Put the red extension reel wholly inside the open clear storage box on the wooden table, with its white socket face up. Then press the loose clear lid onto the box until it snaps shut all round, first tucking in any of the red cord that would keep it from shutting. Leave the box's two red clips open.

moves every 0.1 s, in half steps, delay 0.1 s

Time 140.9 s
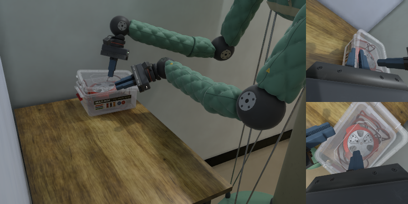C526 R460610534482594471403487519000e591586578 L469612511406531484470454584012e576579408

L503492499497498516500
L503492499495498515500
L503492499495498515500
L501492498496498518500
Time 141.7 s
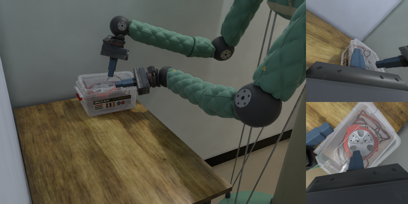C526 R460610534482594471403487519000e591586578 L469610511403510479477455586000e575578411

L503496499
R498492499500502500500 L511494499
R492486499502506501500 L520490498500500500510
R485482499501508503500 L520488496502504492506
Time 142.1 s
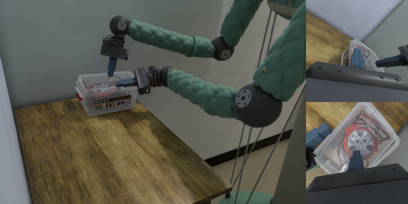C526 R459609535481594472403487521000e590586577 L470609511403510479477455586000e576579410

R484482499501508503500 L512490496504508480508
R484482499501508503500 L503494497507510473500
R485482499501508503500 L496498499508510469508e490492480
R492488499 L494500498507512466500
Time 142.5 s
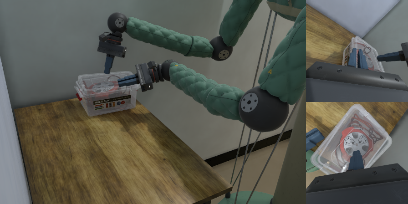C526 R455606535478594474405485527000e587585575 L471608510405528486474455586010e577578405

R498494499500502500500 L492498499507512465500
L494498498507512465500
L494496498509512465506e477482482
L497496497509514465500
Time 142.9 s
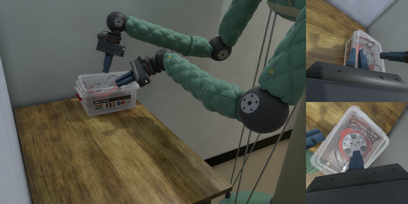C526 R455606535478594474405485527000e587585575 L470609510415552497471458586016e574576400

L496496499507514465503
L498498499507512465500
L496496499509512465504e465478491
L499498497509512467500
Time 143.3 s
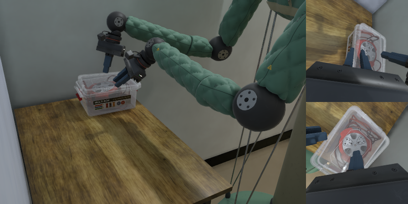C526 R455606535478594474405485527000e587585575 L469609510431572508468460586023e569572397

L497494497507512466503
L499494497507514465500
L499494497507514465503e463474498
L501494498507512465500
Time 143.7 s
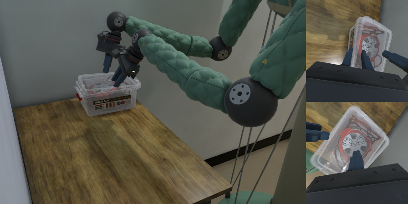C526 R455606535478594474405485527000e587585575 L468608510453586518467464587029e563568395

L503494499509512465503
L501492498509512465500
L501492496507512465500
L501492498505510472500e468480513
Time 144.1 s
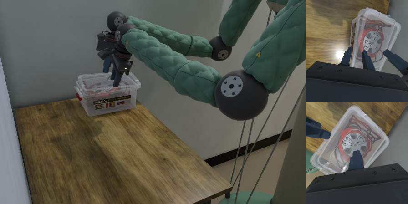C526 R455606535478594474405485527000e587585575 L467607510479594526466468588032e557564396

L501492498504508480500
L503494499504504489500
L503494499502502494503
hold
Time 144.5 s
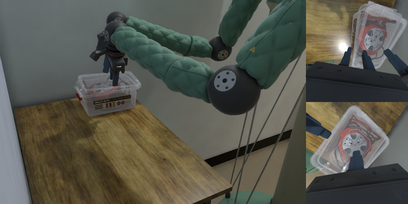C526 R455606535478594474405485527000e587585575 L467607510489595529466469589032e554562397

hold
hold
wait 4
R503494497
hold
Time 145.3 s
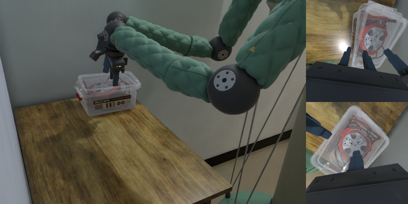C526 R455606535478594474405485527000e587585575 L467607510489595529466469589035e554562397

hold
hold
L500506500
L499514502
L501518504
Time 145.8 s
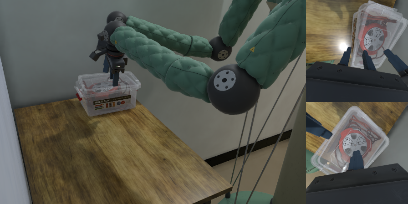C526 R455606535478594474405485527000e587585575 L467608510489595529466469589035e554563398

L500520506
L500520506
L501516503
L500508500
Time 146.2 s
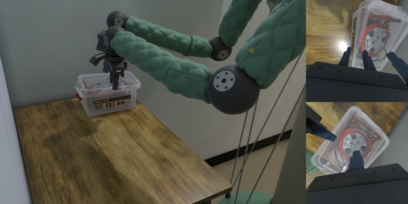C526 R455606535478594474405485527000e587585575 L467612512489595529466469589035e555564400

hold
hold
L503498497500500500465
hold
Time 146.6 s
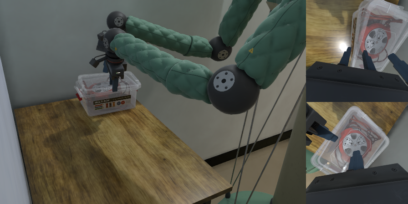C526 R455606535478594474405485527000e587585575 L466613512489595529466469589035e555564400

L503496499
hold
L503496499
hold
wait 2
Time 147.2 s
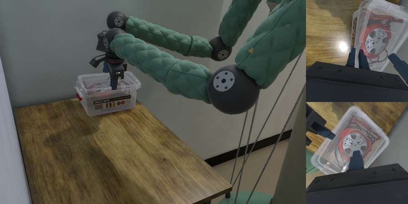C526 R455606535478594474405485527000e587585575 L466614512489595529466470589012e555564400

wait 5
L503490499
L503484499
L501484498502494501500
L501490496502490501500
L501494496503488499500
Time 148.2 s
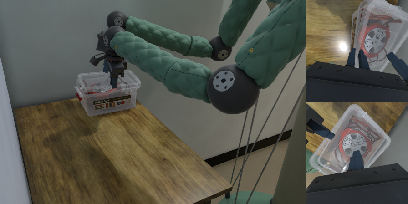C526 R455606535478594474405485527000e587585575 L466612512489595529463469588012e555564400

L501496496501488498500
L501500498500492500500
hold
L503500499502498501500
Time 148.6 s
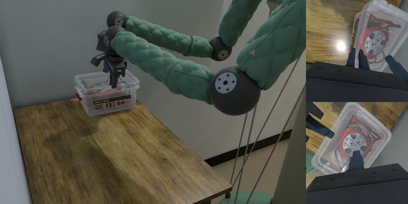C526 R455606535478594474405485527000e587585575 L466612511487595528457469585012e556565401

hold
hold
hold
hold
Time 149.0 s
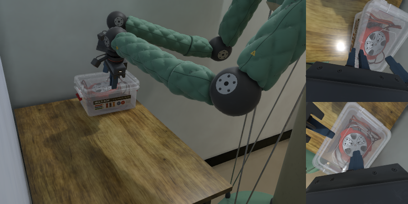C526 R455606535478594474405485527000e587585575 L466612511487595528457469585012e557565401

L501498498
L500502500
L502506501
L503506499
L503508497
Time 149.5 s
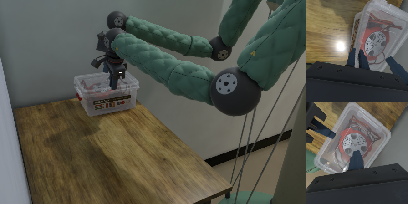C526 R455606535478594474405485527000e587585575 L466614512487595529456469584012e557565401

L503508499
L503510499
R501498498 L503508499
R501506496
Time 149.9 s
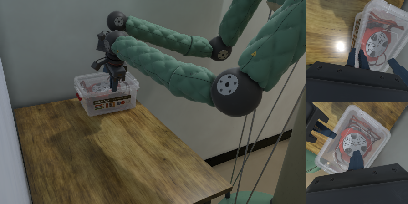C526 R455606535478594474405485527000e587585575 L466616511487595528457469584012e558566401

R504516495
R506526496
R506528496
R504522495
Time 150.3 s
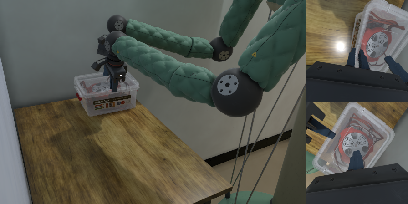C526 R455611534478594474405485527000e589586574 L466616511487595528457469584012e558566401

R501514496
R503510499
R503510499
R503508499
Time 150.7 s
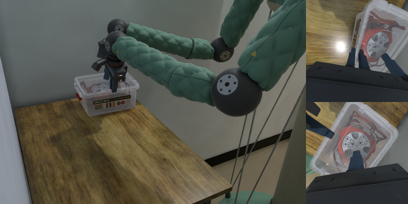C526 R455614534477594474405485527000e589586574 L466616511487595527457470585012e557566402

hold
hold
R503504499
R503506499 L502496501503500499500
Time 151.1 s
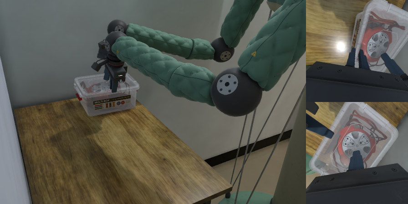C526 R455614534477594474405485527000e590586574 L466616511487595528457470585012e557566402

R503508499
R501508498
R501508498
L503496499
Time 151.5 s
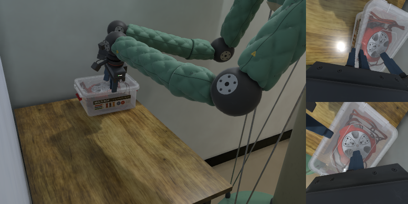C526 R455615534478594474405485527000e589586574 L466616512487595528457469585012e557566402

R503506497
hold
hold
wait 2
R503496499500500500500 L503496499
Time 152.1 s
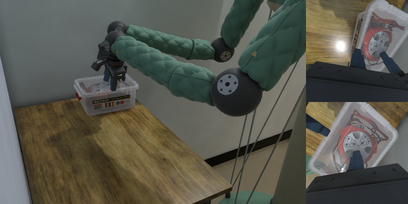C526 R455615534477594474405484527000e590586574 L466616511488595528456469585000e557566402

hold
hold
hold
hold
R503500499 L504486495
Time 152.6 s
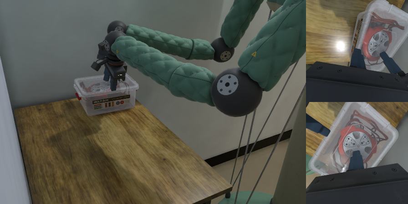C526 R455615534477594474405485527000e590586574 L466615511488595528456469584000e557566401

L505474491
R503502499 L508458484
R503504499 L512450477500500500514
R503506499 L519446462
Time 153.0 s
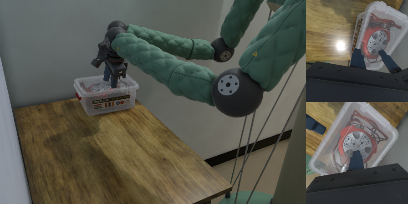C526 R455615534477594474405485527000e590586574 L467609509487595529457469585000e558565398

R503506499 L525448449500500500530
R503508499 L531450437
L535454433500500500519e514488439
R503510499 L533456433
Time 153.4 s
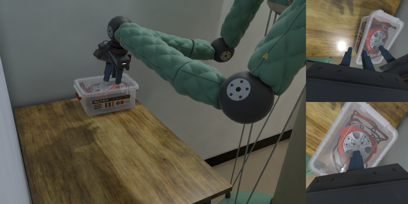C526 R455615534477594474405484527000e590586574 L473599498487595529457469584041e561564385

L530458440500500500505
L525470456
L516480471
L506488487
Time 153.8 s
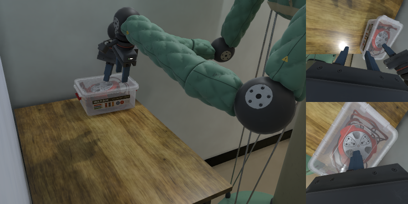C526 R455615534477594474405484527000e590586574 L478592487487595529457468584050e565562376

hold
hold
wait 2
R503498499
R503486497
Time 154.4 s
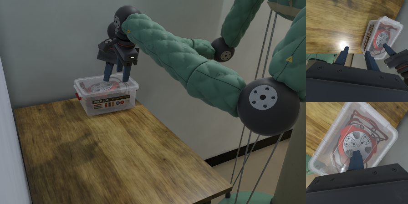C526 R455615534477594474405484527000e589586574 L479591486487595529457469584050e565562375

R503464497
R506446500500500500510
R518440504 L505496497
R528438503500500500527
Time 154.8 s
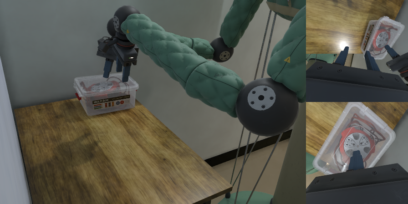C526 R455608534478594474405485527000e589586574 L478591486487595529457469584050e565562375

R542442506e510500516
R554446509500500500524
R559448511
R556452508500500500507
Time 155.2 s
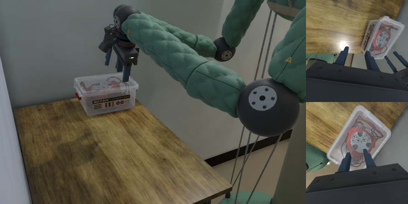C526 R465596536477594474405484528044e595587578 L479591486487595529457469584050e565562375

R544464506
R530474504
R515488501
hold
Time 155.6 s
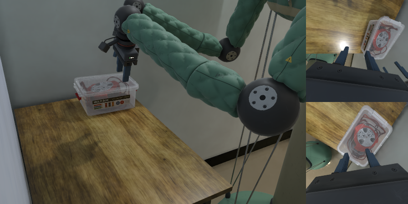C526 R473590537477594474405484528050e599588579 L479591486487595529457469584050e565562375

hold
hold
R492502498500500500495
R481510494
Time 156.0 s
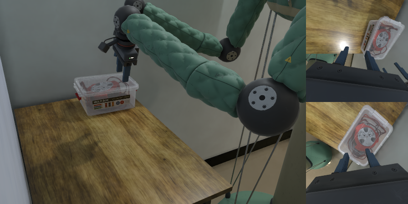C526 R473590537477594474405485528050e598588579 L478591486487595529457469584050e565562375

R464522488
R451530484500500500496
R442534483e449490483
R440538483499500502496e448488485
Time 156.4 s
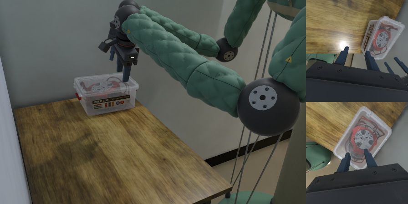C526 R464596535478594474405485528041e591586576 L479591486487595529457469584050e565562375

R442536483
R442536483499500502496
R446534484
R454536487502500501496
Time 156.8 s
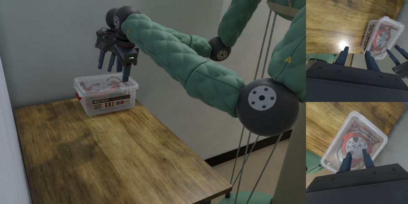C526 R451604532477594474405485528033e582584572 L479591486487595529457469584050e565562375

R471532491
R487528496500500500496
R498522499
R502516501499500502496
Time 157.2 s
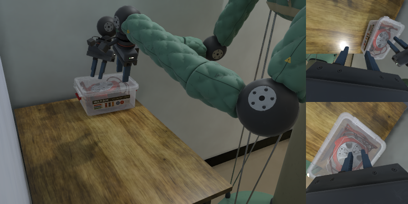C526 R445612530478594474405485527025e580584569 L479591486487595529457469584050e565562375

R504512499
R503508499500500500496 L502498501
R503506499
R500506500500500500496
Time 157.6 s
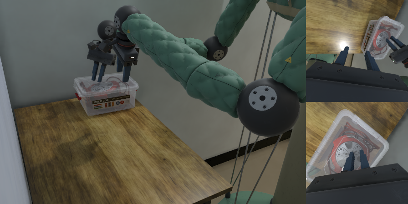C526 R445614530478594474405485527018e580584569 L479591486487595529457469584050e565562375

hold
R500500500502500501496
hold
R502500501499500502497
